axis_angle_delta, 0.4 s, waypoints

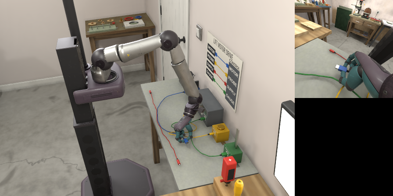R 416 -281 32, 8 -41 -91, -98 -19 0, 5, tips 17 33 107, 18 59 109, 7 46 62, -10 43 55, -22 42 50. Base. Camera 83 -1287 1044, 12 82 -56, 98 -19 -7

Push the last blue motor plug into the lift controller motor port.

position: 2.5 9.3 4.6; rotation: 0.02 0.01 1.00 20.9; gripper: 0.0; thumb: 0.1 1.1 -0.6; index: 0.3 -1.2 -0.7; middle: 0.0 0.0 0.0; ring: 0.0 0.0 0.0; little: 0.0 0.0 0.0
base: 0.0 0.0 0.0
